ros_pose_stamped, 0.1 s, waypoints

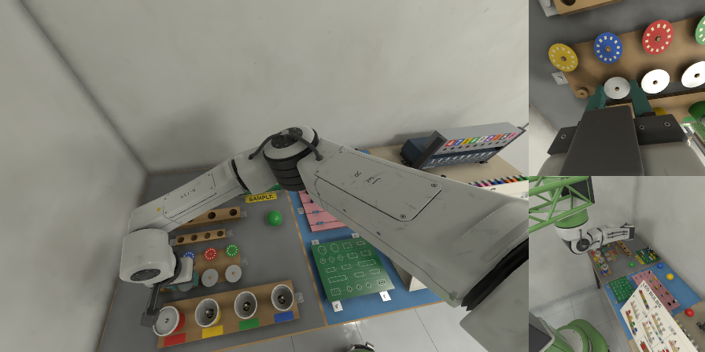R 719 274 26, 0 0 -100, -41 -91 0, 46. Base. Camera 506 153 617, 53 -35 -77, -55 -83 0
pose: {position: {x: 0.7193, y: 0.2744, z: 0.0265}, orientation: {x: 0.977, y: -0.212, z: -0.002, w: 0.000}}
gripper: {position: 0.0458}
base: {forward: 0.0000, left: 0.0000, turn_left: 0.000}

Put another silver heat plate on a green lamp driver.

pose: {position: {x: 0.7195, y: 0.2745, z: 0.0440}, orientation: {x: 0.978, y: -0.207, z: -0.001, w: 0.000}}
gripper: {position: 0.0438}
base: {forward: 0.0003, left: -0.0003, turn_left: 0.000}
